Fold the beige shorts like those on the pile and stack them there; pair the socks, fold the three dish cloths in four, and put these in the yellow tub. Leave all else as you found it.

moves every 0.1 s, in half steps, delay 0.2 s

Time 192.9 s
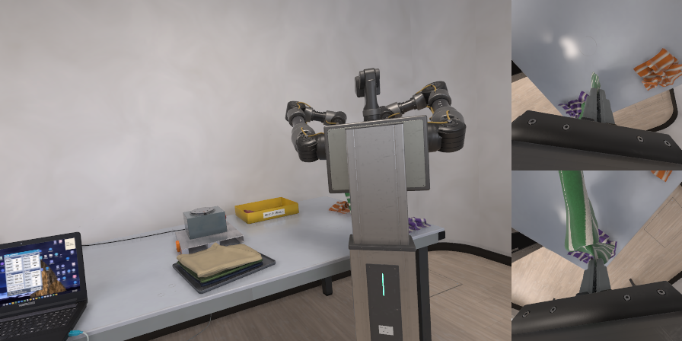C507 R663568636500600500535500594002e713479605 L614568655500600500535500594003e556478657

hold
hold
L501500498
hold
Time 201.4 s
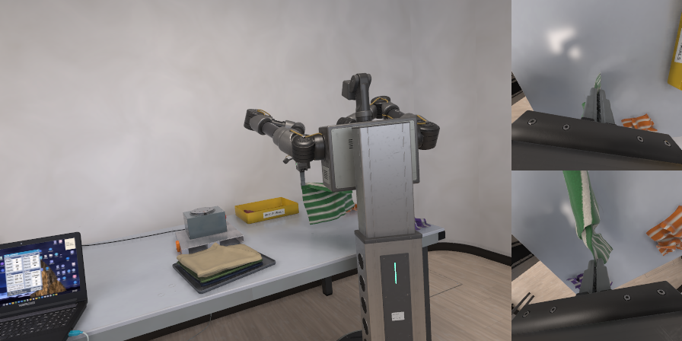C507 R616576645500600500501500600002e671484658 L556576646500600500500500600003e500483643

hold
hold
hold
hold
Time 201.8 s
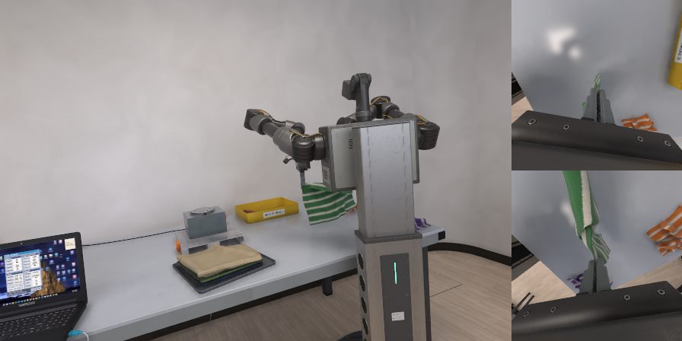C507 R616576645500600500501500600002e671484658 L556576646500600500500500600003e500483643

hold
hold
hold
hold
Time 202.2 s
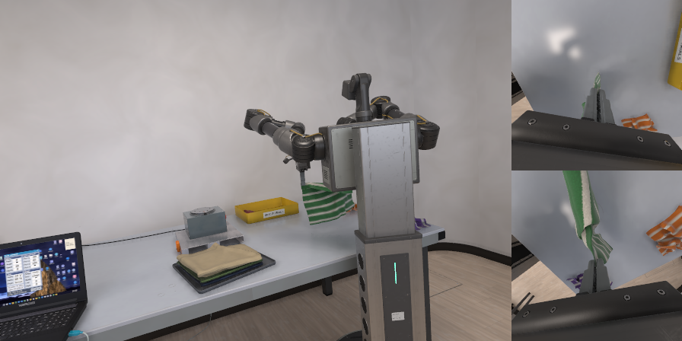C507 R616576645500600500501500600002e671484658 L556576646500600500500500600003e500483643

hold
hold
hold
hold
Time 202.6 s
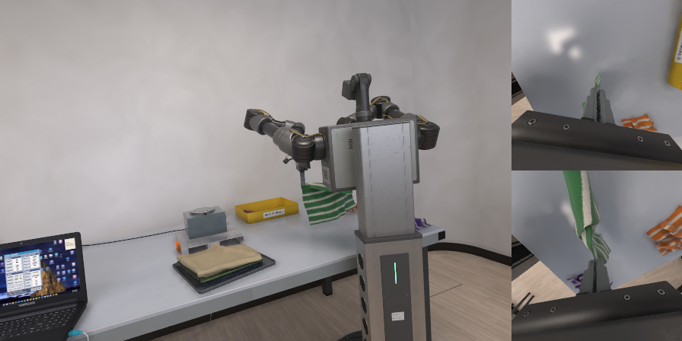C507 R616576645500600500501500600002e671484658 L556576646500600500500500600003e500483643

hold
hold
hold
hold
